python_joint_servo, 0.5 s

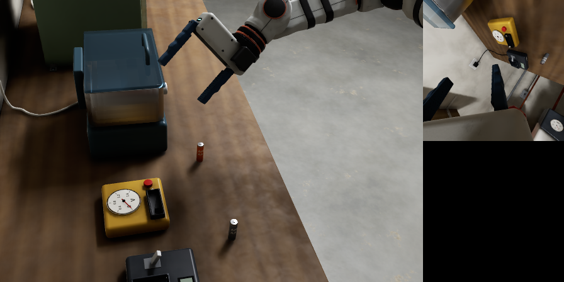R joints -18 89 91 -41 30 56, 507 -338 203, 72 40 -57, -67 19 -72, 96. Torso joints 858. Camera 667 369 718, -19 -73 -66, -98 21 5
arm.servo_j([-0.312, 1.551, 1.584, -0.722, 0.524, 0.981])
arm.gripper.move(0.096)
torso.move(0.858)

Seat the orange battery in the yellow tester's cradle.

arm.servo_j([-0.321, 1.194, 1.680, -0.673, 0.124, 0.038])
